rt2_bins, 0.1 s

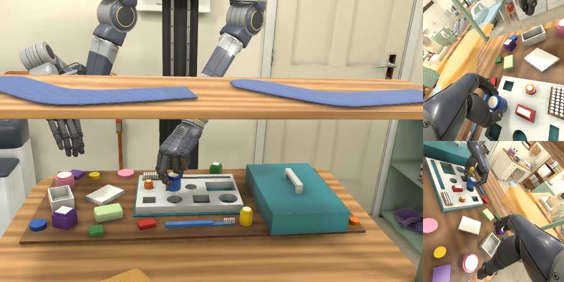R 459 -309 151, 0 0 -100, 82 58 0, 96, tips 15 -12 123, 21 106 124, 4 106 125, -13 107 122, -28 104 102. L 548 -42 93, -1 0 -100, -74 67 1, 31, tips 15 -22 124, 24 -68 125, 6 -69 125, -10 -43 57, -22 -41 52. Base. Camera 1468 -67 541, -93 12 -35, 11 99 4

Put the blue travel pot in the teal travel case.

0 128 128 128 128 128 128 0 128 128 128 128 128 128 128 128 128 128 128 128 128 128 128 131 129 125 128 128 130 213 128 128 128 128 128 128 128 129 128 128 128 128 128 128 128 128 128 128
